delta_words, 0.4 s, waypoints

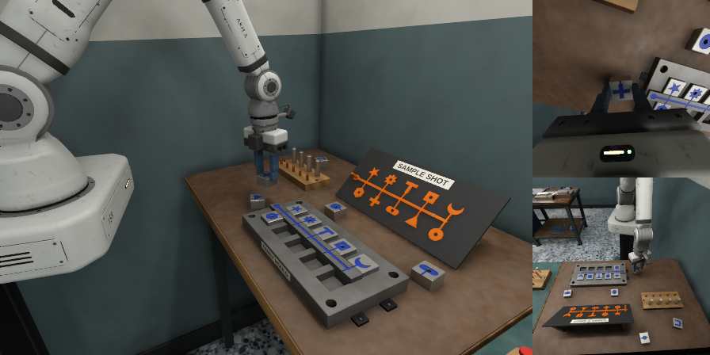R -11 310 743, 0 100 1, 73 0 -69, 39. Base. Camera 400, -2 40 92, 100 4 0

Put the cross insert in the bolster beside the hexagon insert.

R right 27 near 158 cw 17 close 39 B500500500
